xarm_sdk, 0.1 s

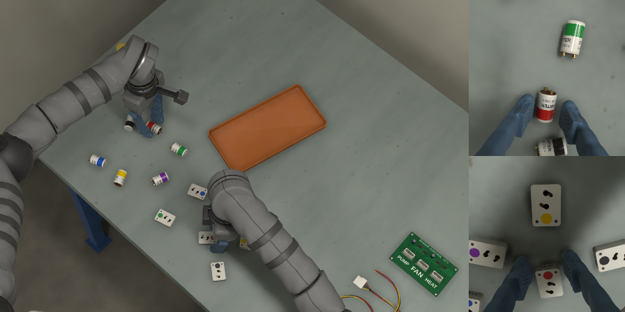R 458 0 838, -3 8 -100, -92 -39 0, 37. L 650 247 847, -7 -9 -99, -99 16 5, 30. Camera -64 -191 2473, 40 13 -91, 37 -93 3
right.set_servo_cartesian([457.7, -0.1, 838.4, -179.8, 4.8, -66.8])
right.set_gripper_position(253)
left.set_servo_cartesian([650.2, 247.4, 846.9, 177.1, -5.7, -98.8])
left.set_gripper_position(209)

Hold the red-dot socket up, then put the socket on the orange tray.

right.set_servo_cartesian([457.4, 0.0, 837.2, -179.8, 4.8, -66.8])
left.set_servo_cartesian([650.1, 246.7, 839.6, 180.0, -5.8, -99.1])
